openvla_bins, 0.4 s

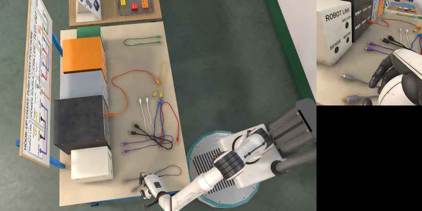R -102 478 1572, -49 39 78, -16 -92 36, 13, tips 24 42 155, 24 91 157, 9 61 105, -14 57 93, -30 55 85. Base. Camera 1683, 3 -38 -93

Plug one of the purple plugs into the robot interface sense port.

125 110 120 125 128 127 26 128 127 128 128 130 128 128 128 128 128 128 128 128 128 128 128 128 128
